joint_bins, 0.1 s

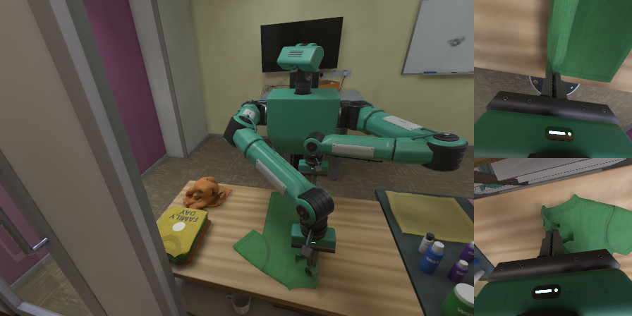R joints 100 -4 -117 49 -62 74 -132, 722 68 868, 0 5 -100, 0 -100 -5, 4. L joints 92 28 -95 134 -92 88 -75, 356 69 872, 0 3 -100, -1 -100 -3, 5. Torso joints 540. Base. Camera 1181 18 1458, -83 -28 -48, -28 96 -7

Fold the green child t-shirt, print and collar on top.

130 134 129 134 128 127 128 3 129 120 129 123 132 131 132 16 128 128 128 128
